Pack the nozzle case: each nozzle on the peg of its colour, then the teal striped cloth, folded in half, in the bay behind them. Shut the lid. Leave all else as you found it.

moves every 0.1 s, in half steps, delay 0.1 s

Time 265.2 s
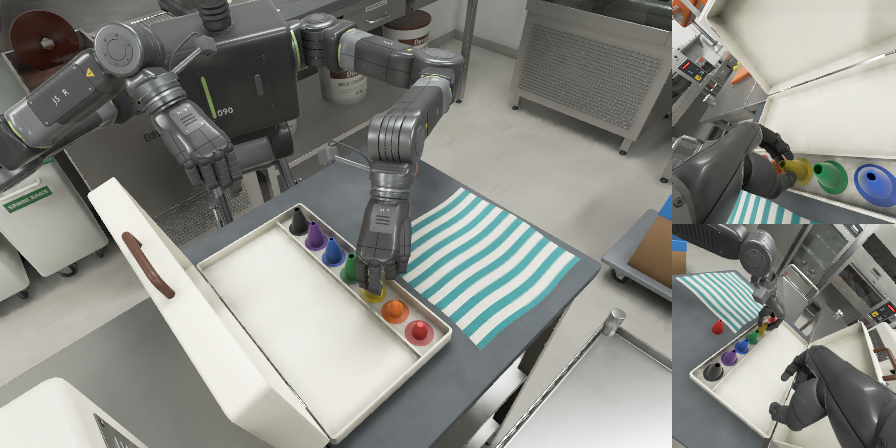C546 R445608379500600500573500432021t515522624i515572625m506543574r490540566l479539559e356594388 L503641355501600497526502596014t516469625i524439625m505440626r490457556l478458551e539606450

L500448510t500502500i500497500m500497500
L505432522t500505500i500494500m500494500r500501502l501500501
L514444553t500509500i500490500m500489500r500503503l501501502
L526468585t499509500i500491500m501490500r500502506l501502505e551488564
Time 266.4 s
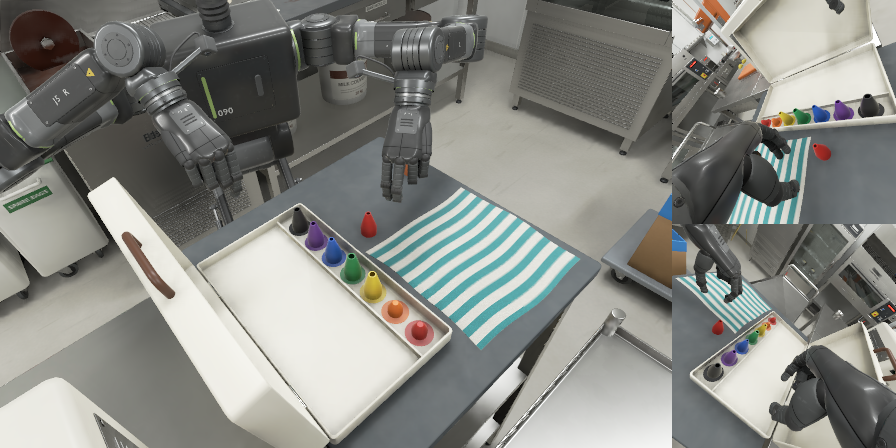C546 R445608379500600500573500432021t515522624i515572625m506543574r490540566l479539559e356594388 L517628401501600498526502597039t515480625i524427625m506427626r490460564l478460559e561604492

L529500605
L529500605
L529504605
L526512593502500502500
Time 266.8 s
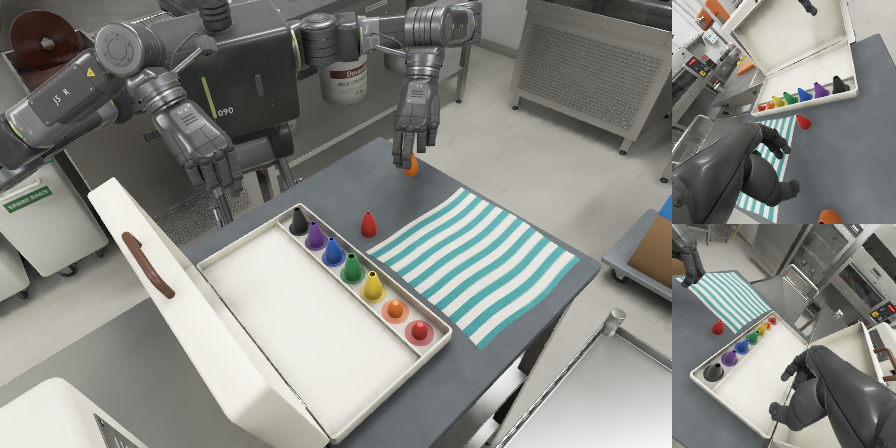C546 R445608379500600500573500432021t515522624i515572625m506543574r490540566l479539559e356594388 L524628422500600499527501596039t515480625i524427625m506427626r490460566l478461559e562606516

L517528565
L508540538
L503528516502500500500
hold
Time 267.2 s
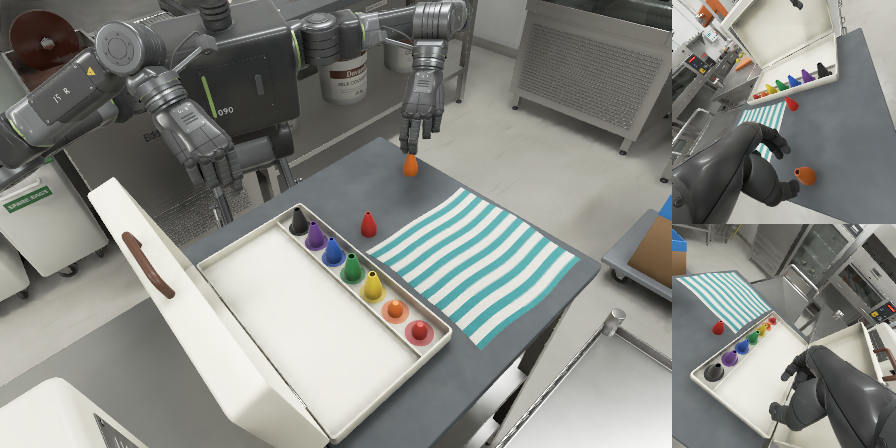C546 R445608379500600500573500432021t515522624i515572625m506543574r490540566l479539559e356594388 L527635435500600500526500596039t515480625i524427625m506427626r490460566l478461559e559606529

hold
hold
hold
L496516498t500495500i500503500m500504500
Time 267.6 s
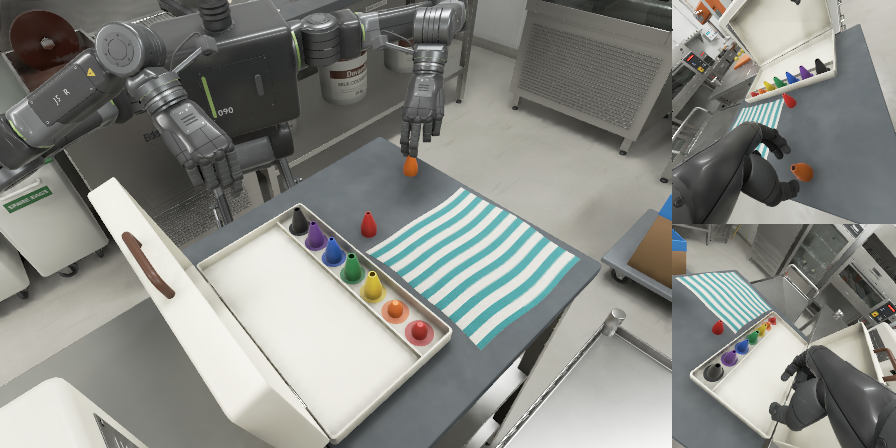C546 R445608379500600500573500432021t515522624i515572625m506543574r490540566l479539559e357594388 L527635435500600500526500596038t515480625i524427625m506427626r490460566l478461559e559606529

L496534498t500493500i500505500m500506500
L496540500t500493500i500505500
L496532500t500493500i500505500m500506500
L496518502t500494500i500505500m500506500
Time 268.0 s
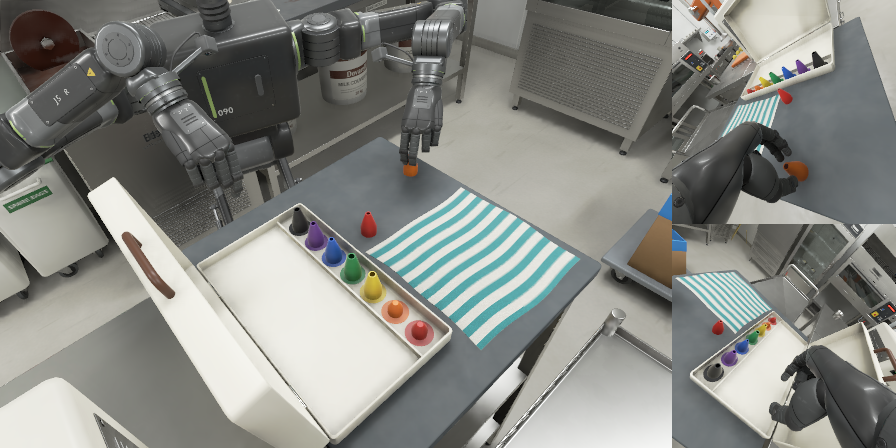C546 R446608379500600500573500432021t515522624i515572625m506543574r490540566l479539559e357594387 L527642434500600500527500596025t515473625i524432626m506433626r490460566l478461559e559607530

L498504502t500494500i500505500m500506500
Lt500494500i500506500m500506500
Lt500494499i500506500m500506499
L498498500t500499499i500506500m500501499
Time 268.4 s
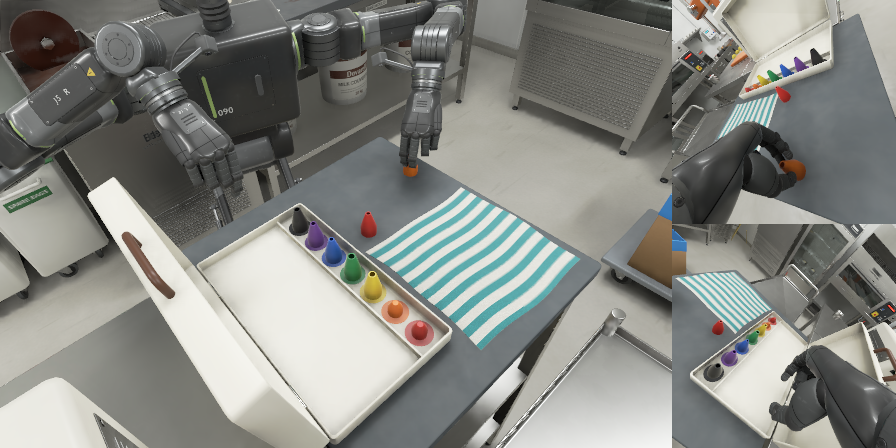C546 R445608379500600500573500432021t515522624i515572625m506543574r490540566l479539559e357594388 L527643434500600500526500596014t515468625i524439626m506439626r490460566l478461559e559607530

Li500506500
Lt500493498i500502499m500504498
Lt501487497i499502498m500506498r500500498l501499499
Lt501488498i499501499m500505499r500500497l501499497
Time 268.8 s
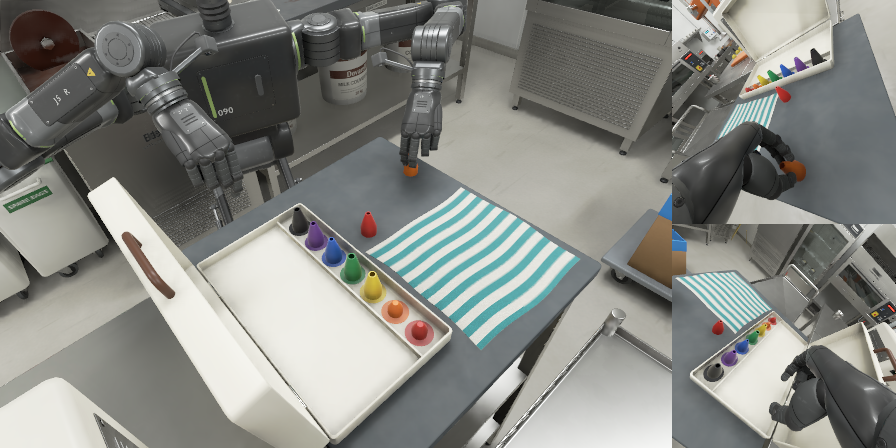C546 R445608379500600500573500432021t515522624i515572625m506543574r490540566l479539559e357594388 L527643434500600500526500596013t515468625i524441626m507439625r490460566l478461559e559607530

Lt501488497i499503499
L498496502t501488497i499505499m499507498r500500497
L498478500t501487496i499506498m499508497r500500497l500500498
L498454500l500500498
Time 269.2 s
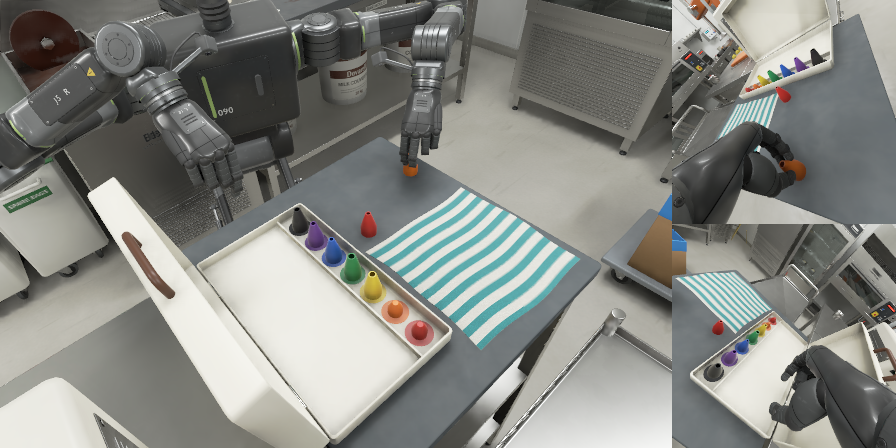C546 R445608379500600500573500432021t515522624i515572625m506543574r490540566l479539559e357594388 L527641434500600500526500596012t515466625i524441626m506439626r490460562l479460556e559607530

L496426494r500500497l500500498
L493412482t501490497i499504499m500507497r500500497l500499498e514486455
L488428449l500499498e514480417
L482452415502496500500r500499498l500499498
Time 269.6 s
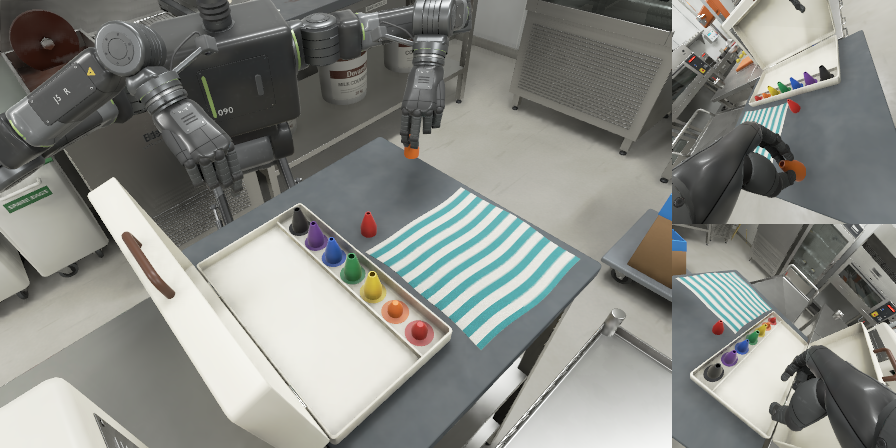C546 R445608380500600500573500432021t515522624i515572625m506543574r490540566l479539559e356594388 L526626430500600500526500596012t515466625i524441626m506439626r490460559l479459553e561605520

L477478393502494500500l500499498
L477492389500494498500
L477498389498494498500t501488497i499505498r499499499
L477498389498492500500t501487496i499506498m500508497
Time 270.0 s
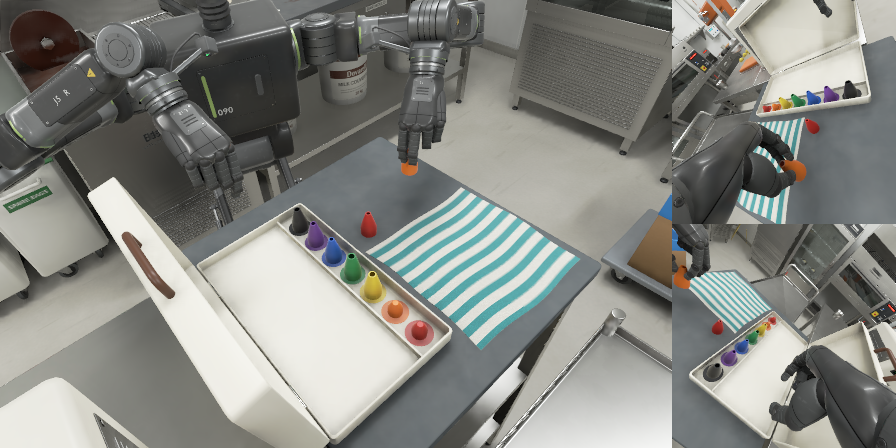C546 R446608379500600500573500432021t515522624i515572625m506543574r490540566l479539559e356594388 L522624406500600501522499597012t515466625i524441626m506439626r490459557l478458552e561603495

L477498389498492500500r499499499e475486397
L477498389498492498500r500499499
L477496389498494498500r500498499
L479498387498494498500
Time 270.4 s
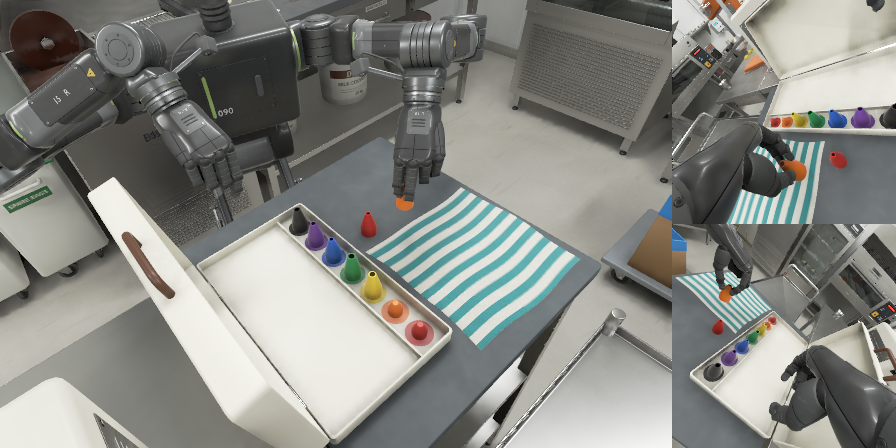C546 R445608379500600500573500432021t515522624i515572625m506543574r490540566l479539559e357594388 L517623383500600501517499598011t515466625i524441626m506439626r490458556l478458551e554600473

L479500389498492498500
L479498389498492500500
L479498391498494500500
L481498399496494498500e426484419
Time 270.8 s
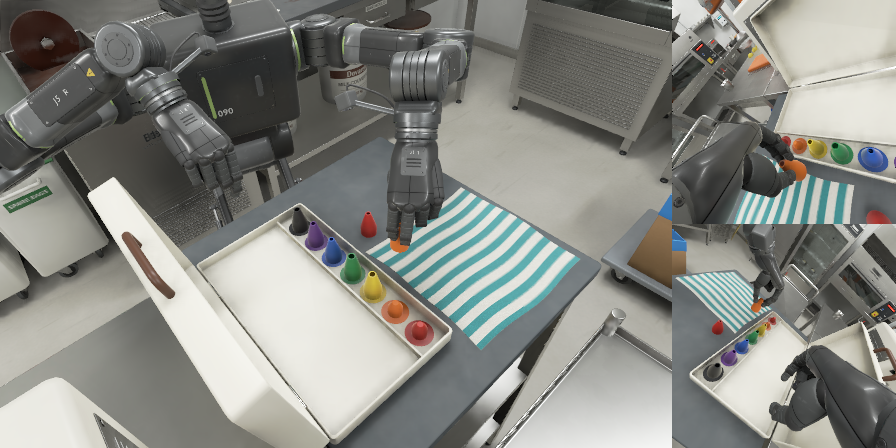C546 R445608379500600500573500432021t515522624i515572625m506543574r490540566l479539559e356594388 L512624359499600502513498599011t515466625i524441626m506439626r490457556l478458551e541598453

L486498417496494498500
L491496438
L497498468
L502498492498498498500
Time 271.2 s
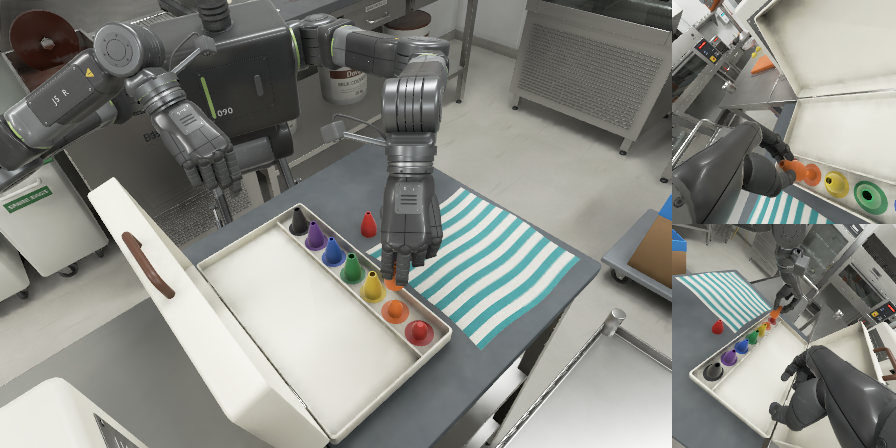C546 R445608379500600500573500432021t515522624i515572625m506543574r490540566l479539559e356594388 L510624345500600501510499599011t515466625i524441626m506439626r490457556l478458551e529596443

Lt501489497i499505498
Lt500491498m500507497
L500498502i499504499
Lt501490497
